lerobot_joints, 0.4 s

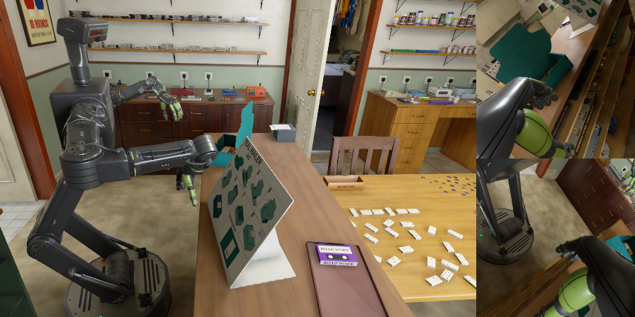R joints 55 88 -56 99 124 -92 -93, 322 -410 1005, 0 -4 -100, -24 97 -4, 96, tips 15 -12 123, 21 106 124, 4 107 125, -13 107 122, -28 105 102. L joints -10 63 26 117 105 -75 -41, 368 324 1023, 13 -22 -97, -51 82 -25, 72, tips 15 -3 124, 21 -90 125, 4 -90 125, -13 -91 122, -27 -92 108. Torso joints 455. Base. Camera 203 -1212 1538, 31 84 -44, 94 -33 3
{"right_j1.pos": 54.9, "right_j2.pos": 88.1, "right_j3.pos": -55.7, "right_j4.pos": 98.8, "right_j5.pos": 123.7, "right_j6.pos": -91.8, "right_j7.pos": -92.8, "right_grip.pos": 100, "right_thumb_x.pos": 14.9, "right_thumb_y.pos": -12.0, "right_thumb_z.pos": 123.0, "right_index_x.pos": 21.4, "right_index_y.pos": 106.1, "right_index_z.pos": 124.1, "right_middle_x.pos": 4.3, "right_middle_y.pos": 106.7, "right_middle_z.pos": 125.3, "right_ring_x.pos": -12.6, "right_ring_y.pos": 106.8, "right_ring_z.pos": 121.6, "right_little_x.pos": -27.8, "right_little_y.pos": 104.8, "right_little_z.pos": 101.9, "left_j1.pos": -10.0, "left_j2.pos": 62.9, "left_j3.pos": 25.6, "left_j4.pos": 116.5, "left_j5.pos": 105.4, "left_j6.pos": -74.7, "left_j7.pos": -41.4, "left_grip.pos": 75, "left_thumb_x.pos": 15.1, "left_thumb_y.pos": -3.1, "left_thumb_z.pos": 124.5, "left_index_x.pos": 21.1, "left_index_y.pos": -90.2, "left_index_z.pos": 125.4, "left_middle_x.pos": 3.7, "left_middle_y.pos": -90.0, "left_middle_z.pos": 124.8, "left_ring_x.pos": -12.9, "left_ring_y.pos": -90.5, "left_ring_z.pos": 121.6, "left_little_x.pos": -27.3, "left_little_y.pos": -92.2, "left_little_z.pos": 108.1, "t1.pos": 455.3, "forward.pos": 0.0, "left.pos": 0.0, "turn_left.pos": 0.0}

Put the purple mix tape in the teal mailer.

{"right_j1.pos": 54.9, "right_j2.pos": 88.0, "right_j3.pos": -55.7, "right_j4.pos": 98.6, "right_j5.pos": 123.7, "right_j6.pos": -91.8, "right_j7.pos": -92.9, "right_grip.pos": 100, "right_thumb_x.pos": 14.9, "right_thumb_y.pos": -12.2, "right_thumb_z.pos": 123.0, "right_index_x.pos": 21.4, "right_index_y.pos": 106.1, "right_index_z.pos": 124.3, "right_middle_x.pos": 4.3, "right_middle_y.pos": 106.6, "right_middle_z.pos": 125.3, "right_ring_x.pos": -12.7, "right_ring_y.pos": 107.2, "right_ring_z.pos": 121.2, "right_little_x.pos": -27.9, "right_little_y.pos": 104.9, "right_little_z.pos": 102.3, "left_j1.pos": -10.0, "left_j2.pos": 62.9, "left_j3.pos": 25.5, "left_j4.pos": 116.6, "left_j5.pos": 105.3, "left_j6.pos": -74.6, "left_j7.pos": -41.3, "left_grip.pos": 75, "left_thumb_x.pos": 15.1, "left_thumb_y.pos": -2.8, "left_thumb_z.pos": 124.5, "left_index_x.pos": 21.1, "left_index_y.pos": -90.4, "left_index_z.pos": 125.4, "left_middle_x.pos": 3.7, "left_middle_y.pos": -89.9, "left_middle_z.pos": 124.8, "left_ring_x.pos": -12.8, "left_ring_y.pos": -90.3, "left_ring_z.pos": 121.6, "left_little_x.pos": -27.4, "left_little_y.pos": -91.5, "left_little_z.pos": 108.1, "t1.pos": 455.3, "forward.pos": -2.6, "left.pos": -101.9, "turn_left.pos": 1.9}
